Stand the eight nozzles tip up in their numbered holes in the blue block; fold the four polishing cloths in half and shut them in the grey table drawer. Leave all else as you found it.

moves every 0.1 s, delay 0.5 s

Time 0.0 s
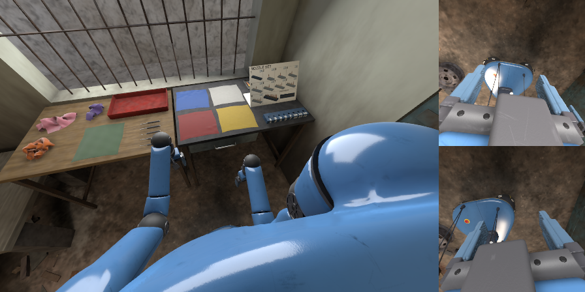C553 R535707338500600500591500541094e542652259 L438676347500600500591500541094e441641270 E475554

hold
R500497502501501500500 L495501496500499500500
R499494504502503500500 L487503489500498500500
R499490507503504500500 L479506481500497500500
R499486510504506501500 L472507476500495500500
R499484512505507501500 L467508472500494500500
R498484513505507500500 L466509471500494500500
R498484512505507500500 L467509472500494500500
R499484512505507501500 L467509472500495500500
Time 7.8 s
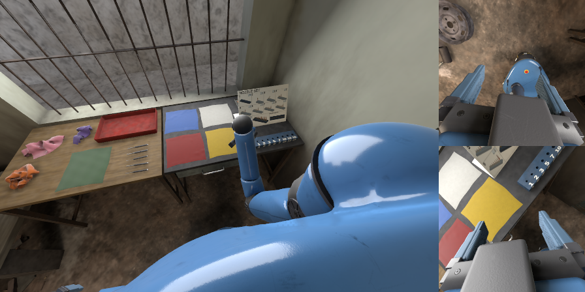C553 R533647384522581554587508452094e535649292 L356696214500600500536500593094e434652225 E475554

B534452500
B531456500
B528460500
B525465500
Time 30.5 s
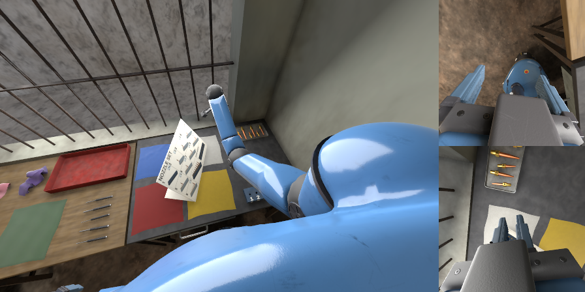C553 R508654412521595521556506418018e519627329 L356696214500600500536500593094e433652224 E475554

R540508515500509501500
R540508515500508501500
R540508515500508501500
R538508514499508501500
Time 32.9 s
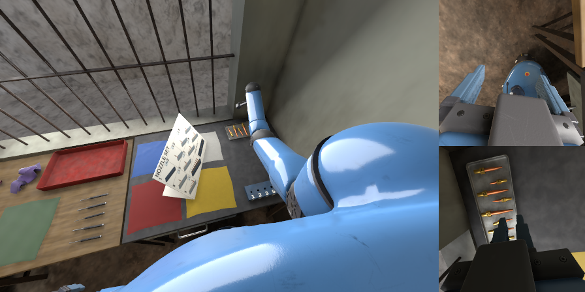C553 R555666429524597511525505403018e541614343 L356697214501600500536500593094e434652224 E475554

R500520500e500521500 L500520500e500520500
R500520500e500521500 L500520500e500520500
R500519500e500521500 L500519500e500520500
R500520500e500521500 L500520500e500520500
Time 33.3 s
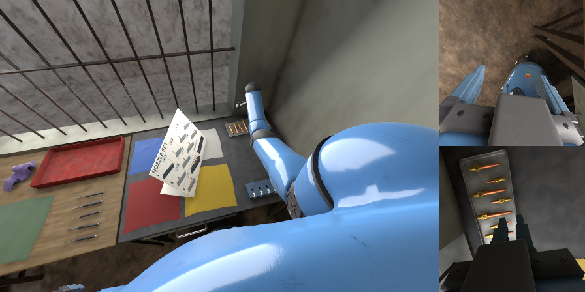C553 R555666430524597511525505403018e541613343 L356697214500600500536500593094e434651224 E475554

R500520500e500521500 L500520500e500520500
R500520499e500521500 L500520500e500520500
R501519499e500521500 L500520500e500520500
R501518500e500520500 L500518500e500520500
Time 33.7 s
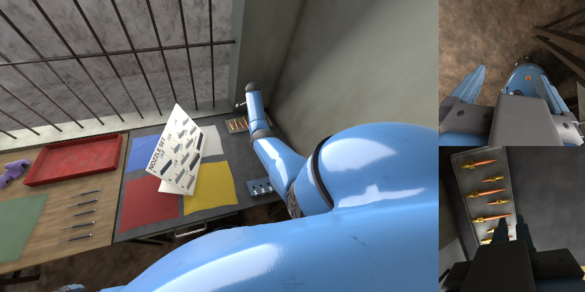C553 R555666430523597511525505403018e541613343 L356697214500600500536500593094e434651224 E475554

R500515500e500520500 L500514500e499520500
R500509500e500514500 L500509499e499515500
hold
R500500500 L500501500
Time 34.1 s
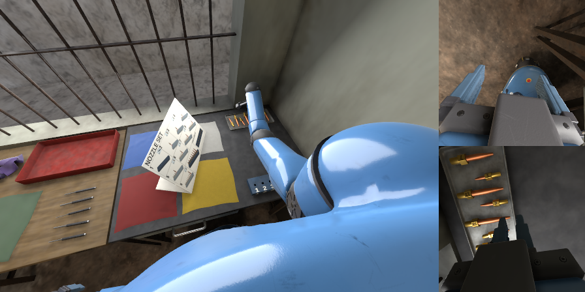C553 R555666429524597511525505403018e541613343 L356697214500600500536500593094e434651224 E475554

hold
hold
hold
R501504500
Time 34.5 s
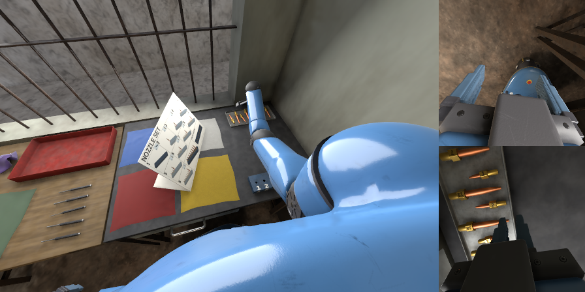C553 R555664429524597511525505403018e541614343 L356695214500600500536500593094e434652224 E475554

R502508500
R503512500
R503514501
R504515501
R504514501501501500500
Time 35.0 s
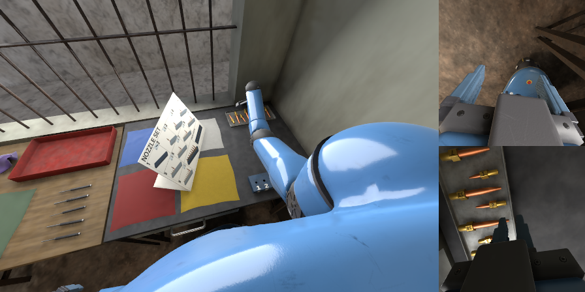C553 R555664430524597511525505403018e541614343 L356696214500600500536500593094e433652224 E475554

R502511501
R501508501
R502507501
R502507501
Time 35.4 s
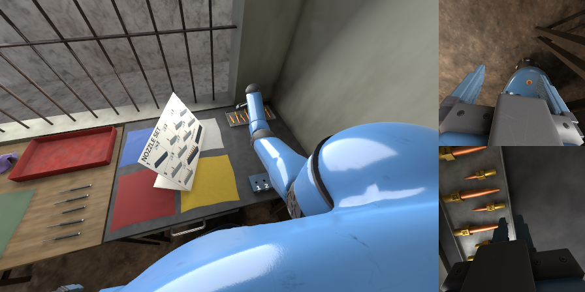C553 R556668430524597511525505403018e542614343 L356696214500600500536500593094e434652224 E475554

R502507501
R502506501
R501503500
hold
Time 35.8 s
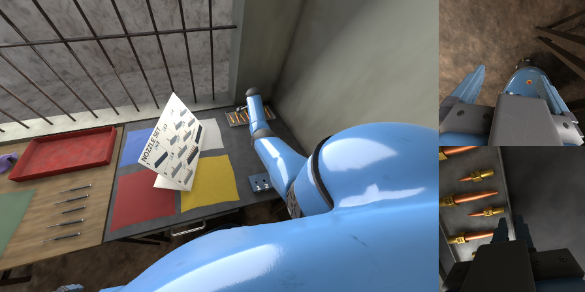C553 R557674430524597511524506403018e542614344 L356696214500600500536500593094e433652224 E475554

hold
hold
R500501500499500500482
hold
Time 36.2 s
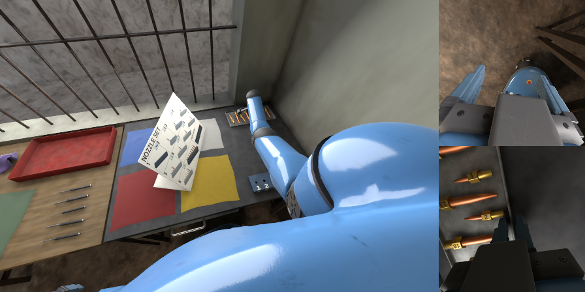C553 R558677431524596511524506403017e543613344 L356696214500600500536500593094e434652224 E475554

hold
hold
hold
hold
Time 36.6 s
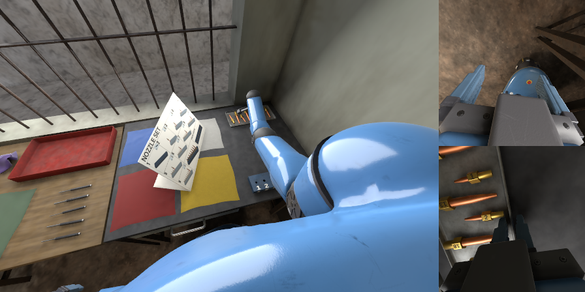C553 R559677431524596512524506403018e543613344 L356696214500600500536500593094e434652224 E475554

hold
R500501500501500500500
hold
hold
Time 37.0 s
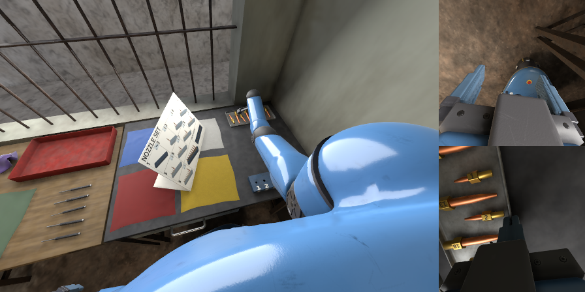C553 R559677431524597511524505403003e543612345 L356696214500600500536500593094e434652224 E475554

R500501499
R500501497
R501501495
R501501492
R501501490
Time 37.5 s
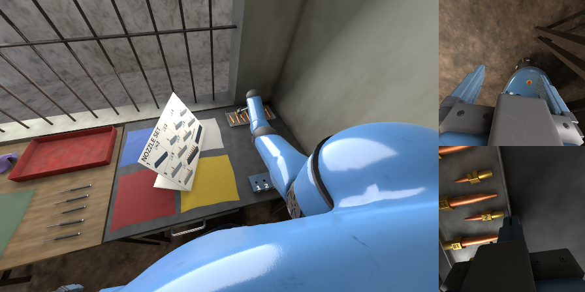C553 R558677431524597510524505403003e543612345 L356696214500600500536500593094e434652224 E475554

R501501491
R501501493
R501501495
hold
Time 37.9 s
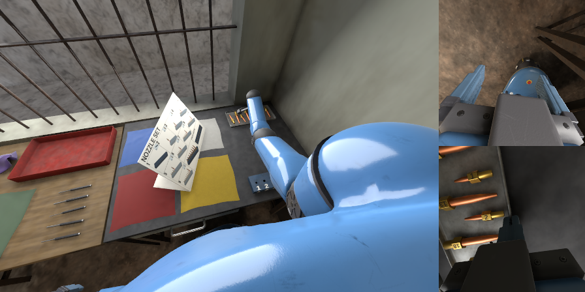C553 R558677430524597511524505403003e543613343 L356696214500600500536500593094e433652224 E475554

hold
hold
R501501493
R501501488
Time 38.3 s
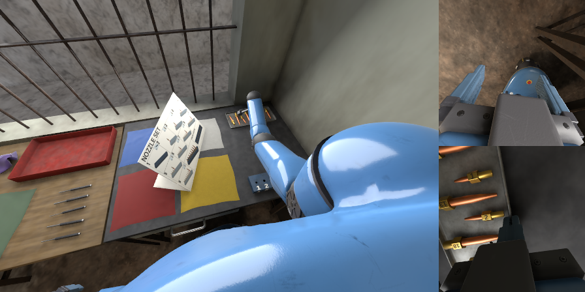C553 R559677427524597511524505403003e543617341 L356696214500600500536500593094e434652224 E475554

R502501483
R502501479
R502501478
R502501479
R502501479
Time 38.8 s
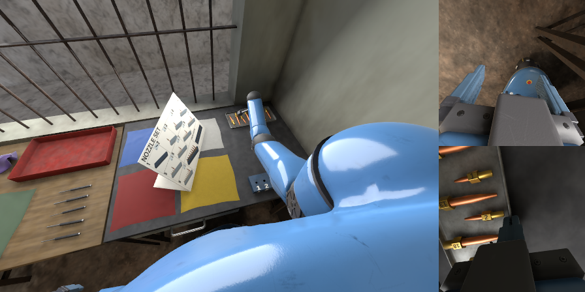C553 R559677426524597511524505403003e543618340 L356696214500600500536500593094e434652224 E475554

R503501478
R503501478
R502501478
R502501478
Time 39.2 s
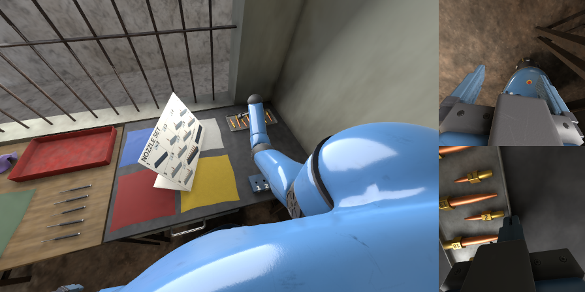C553 R559677420524597511524505403003e543626333 L356696214500600500536500593094e434652224 E475554

R503501478
R503501478
R502501478
R502501478
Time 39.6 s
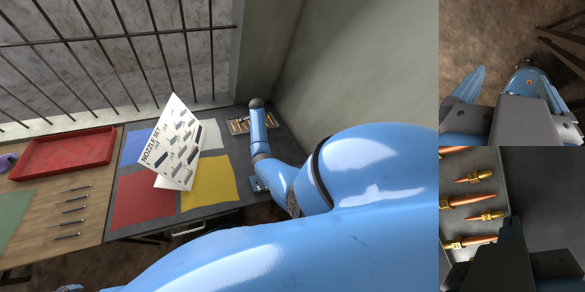C553 R560677410524597511524505403003e543633325 L356696214500600500536500593094e434652224 E475554

R503501478
R503501478
R502501478
R502501478
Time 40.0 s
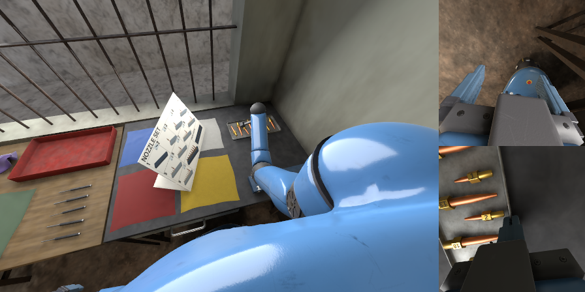C553 R560677402524597511524505403003e543638317 L356696214500600500536500593094e434652224 E475554

R502501478
R502501478
R502501478
R502501478
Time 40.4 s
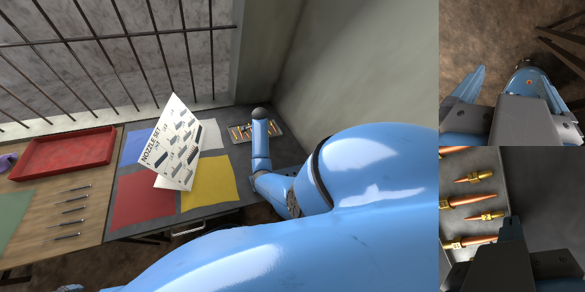C553 R561677393524597511524505403003e543643310 L356696214500600500536500593094e434652224 E475554

R502501478
R503501478
R503501478
R502501478
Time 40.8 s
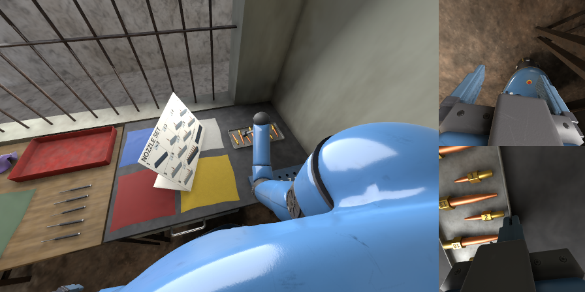C553 R561677385524597511524505403003e543646302 L356696214500600500536500593094e434652224 E475554

R502501478
R502501478
R502501477
R502501477
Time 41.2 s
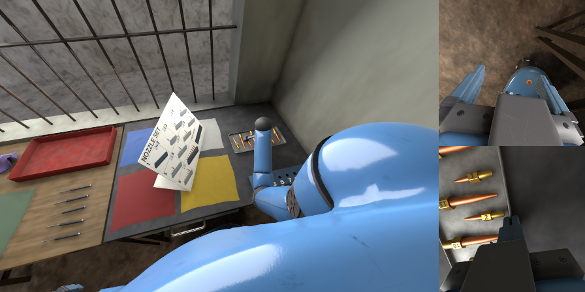C553 R562677376524596511524505403003e543649295 L356696214500600500536500593094e434652224 E475554

R502501478
R502501478
R502501478
R502501478
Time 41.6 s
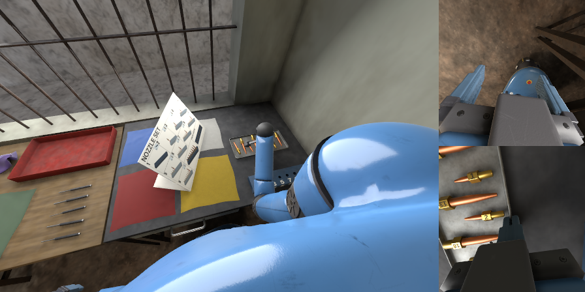C553 R563677368524596511524505403003e542650287 L356696214500600500536500593094e434652224 E475554

R502501478
R502501477
R502501478
R502501483
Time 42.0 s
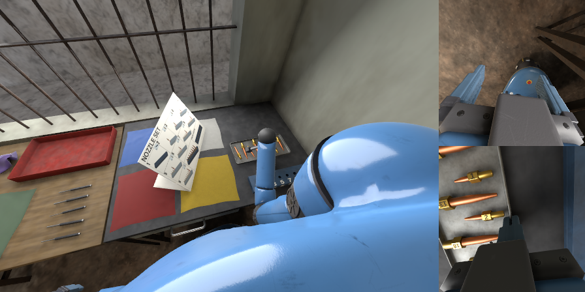C553 R563677359524596511524506403003e542652279 L356696214500600500536500593094e434652224 E475554

R502501488
R501501493
hold
hold
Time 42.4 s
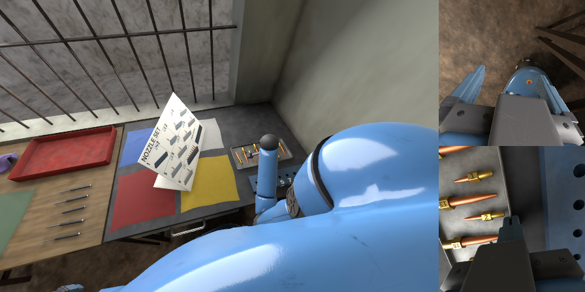C553 R564677352524596511524505403003e541652271 L356696214500600500536500593094e434652224 E475554

R500500500
hold
hold
hold
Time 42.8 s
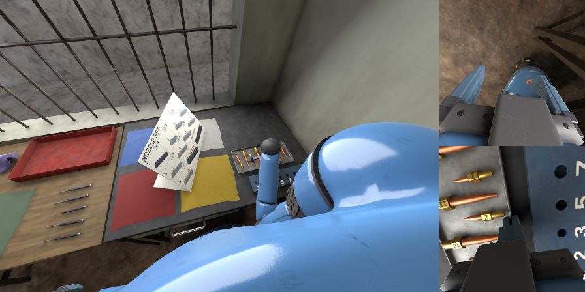C553 R564677346524596511524505403003e541652267 L356696214500600500536500593094e434652224 E475554

R500500500500500500500
hold
hold
hold
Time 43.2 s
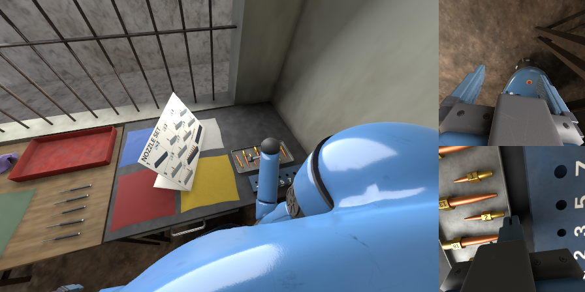C553 R564677347524597510524505403003e541652268 L356696214500600500536500593094e434652224 E475554

R500500500500500500500
hold
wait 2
R500500500501500500513
hold
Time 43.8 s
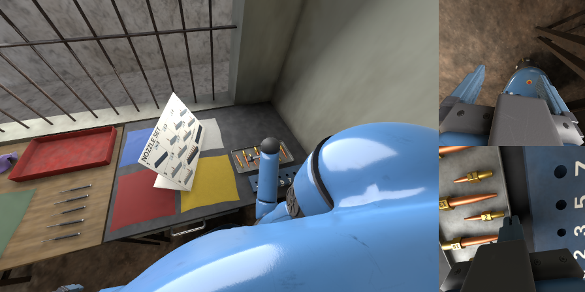C553 R564677347524597510524504403003e541652268 L356696214500600500536500593094e434652224 E475554

hold
hold
hold
hold
R500498500 L500498500
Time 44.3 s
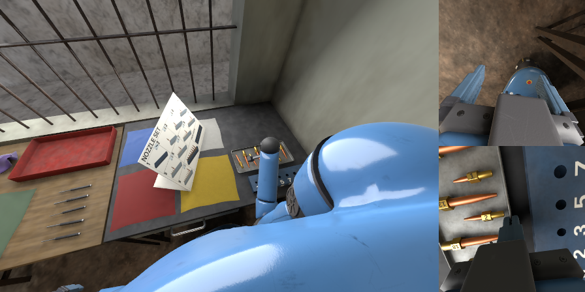C553 R564677347524597509523503403003e541652269 L356696214500600500536500593094e434652224 E475554

R500493500e500493500 L500493500e500493500
R500485500e500484500 L500485500e500484500
R500478500e500479500 L500478499e500479500
R500474500e500479502 L500474499e499479500
R500475500e500480502 L500475500e499479500
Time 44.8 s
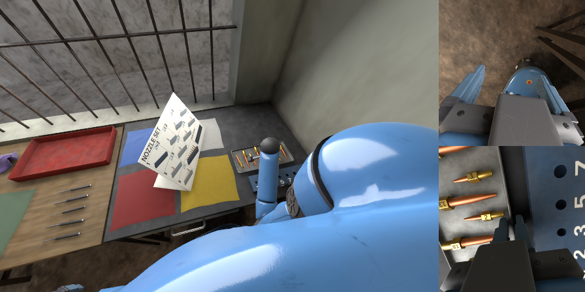C553 R564677347524597509523504403016e541652268 L356696214500600500536500593094e434652224 E475554

R500479500e500480501 L500478500e500480500
R500480500e500480500 L500480500e500480500
R500480500e500480500 L500481500e500480500
R500480500e500480500 L500481500e500480500
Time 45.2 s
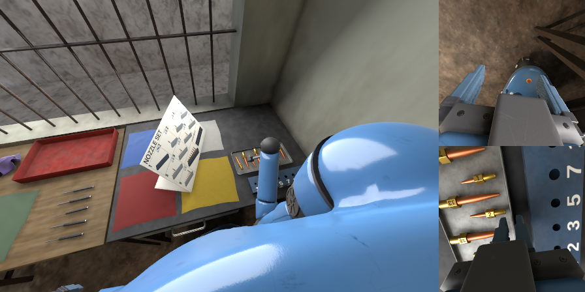C553 R564677347524596510523504403016e541651268 L356695214500600500536500593094e433651224 E475554

R501482500e500480499 L500482500e501480500
R501487500e500480497 L500487500e502480500
Re500488497 L501494500
hold
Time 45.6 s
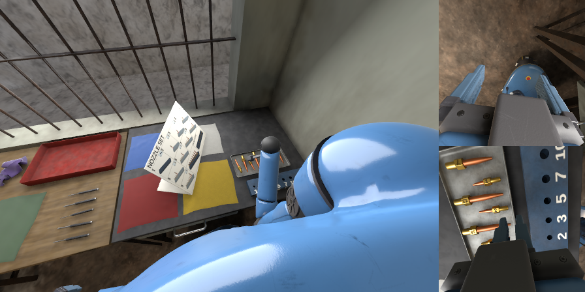C553 R564675347524596510524504403016e541652269 L356694214500600500536500593094e433652224 E475554

L500500500
hold
hold
R500499500
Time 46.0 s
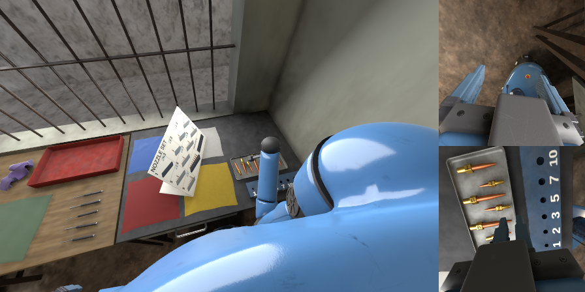C553 R564677347524596510524504403016e541652269 L356695214500600500536500593094e433652224 E475554

B499506500
B497515500
B496526500
B495534500
B493541500
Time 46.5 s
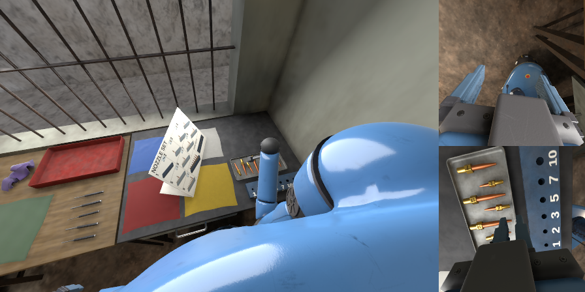C553 R564677347524596510523504403016e541652268 L356696214500600500536500593094e434652224 E475554

B492544500
B493544500
R501500500 B494540500
B494535500
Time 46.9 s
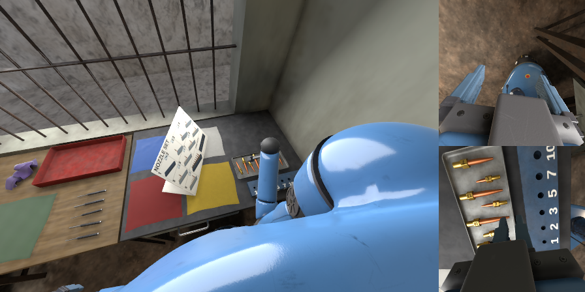C553 R563678346524597509523504403016e539652267 L355695214500600499536501593094e432652223 E476554

B495528500
B497519500
B498509500
hold
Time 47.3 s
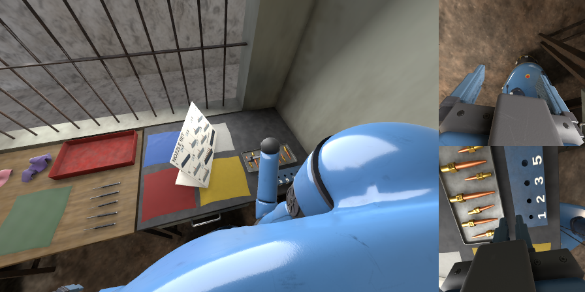C553 R565677347525596510524504403016e541652269 L356696214500600500536500593094e434652225 E475554

hold
hold
hold
hold
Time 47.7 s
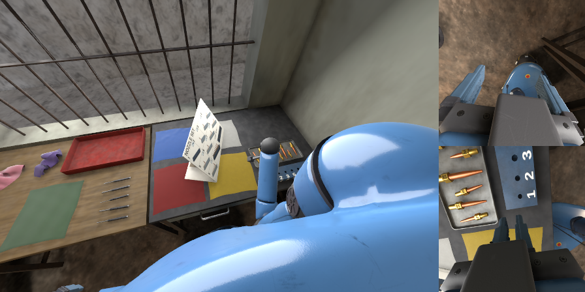C553 R565677347525596510524504403016e542652269 L356696215501600500536500593094e434652225 E475554

R502499502500503500508 B500500500
R507501506500507500500
R512503510500511501500
R515504512500514502500
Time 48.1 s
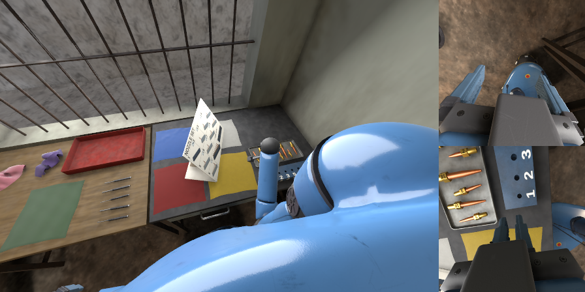C553 R564677346524597510523504403016e540652268 L355695214500600500536500593094e433652224 E476554

R515503512500515501500
R514503512500515501500
R513502512501515501500
R514502512501514501500
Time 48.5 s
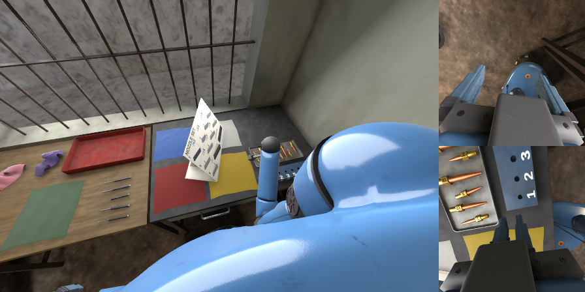C553 R566677348525596509519504402016e542652271 L356696214501600500536500593094e434652225 E475554

R514503512500514501500
R515503512500515501500
R515503512501515501500
R514503512501515501500
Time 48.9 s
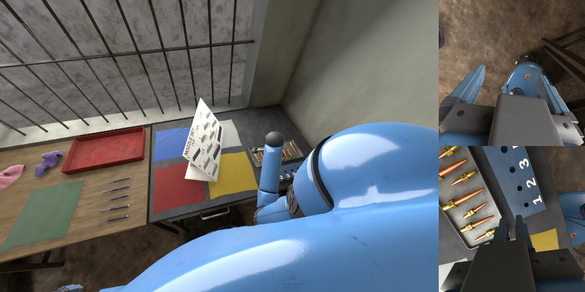C553 R571679352524597503499504400016e542652279 L356696214500600500536500593094e433652224 E475554

R513503512500514501500
R514503513500514501500
R514503513500515501500
R514503512501515501500
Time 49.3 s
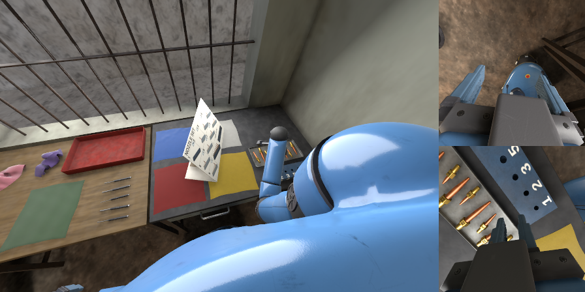C553 R577680358523597499477504403024e546650287 L356696214500600500536500593094e434652224 E475554

R514503512501514501500
R513502512500514501500
R514502513500514501500
R514503513501515501500
